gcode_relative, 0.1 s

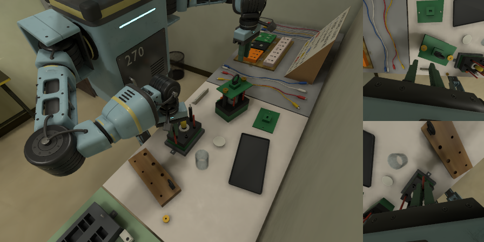R 324 -152 174, 0 0 -100, -63 -78 0, 6. L 385 269 283, 0 0 -100, -17 -99 0, 29. Base. Camera 652 -450 731, -45 48 -75, 80 60 -10

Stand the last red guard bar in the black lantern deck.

T1 G91 G1 X0.6 Y17.8 Z1.7 A0.0 B0.0 C0.0 S3.6
